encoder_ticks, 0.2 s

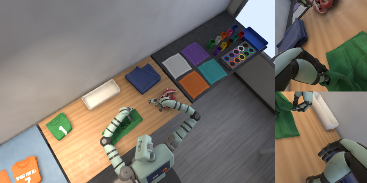R joints 68 107 -32 118 121 -68 32, 528 -316 910, 0 0 -100, 90 44 0, 50, tips 13 8 104, 18 71 105, 4 71 105. L joints 109 30 -61 77 110 -88 26, 591 -86 859, -2 15 -99, -35 93 14, 0, tips 11 -32 105, 18 -41 105, 3 -41 105. Torso joints 80. Base. Camera 141 229 2662, 30 -26 -92, -55 -83 5
2827,3269,1684,3395,3423,1272,2417,50,13,8,104,18,71,105,4,71,105,3290,2384,1358,2928,3305,1048,2346,0,11,-32,105,18,-41,105,3,-41,105,80,0,0,2048

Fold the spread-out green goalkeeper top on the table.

2827,3269,1684,3396,3423,1272,2417,50,13,7,105,18,71,105,3,71,105,3304,2344,1339,2892,3323,1017,2329,0,18,-71,82,14,-15,89,5,-28,98,80,0,0,2048
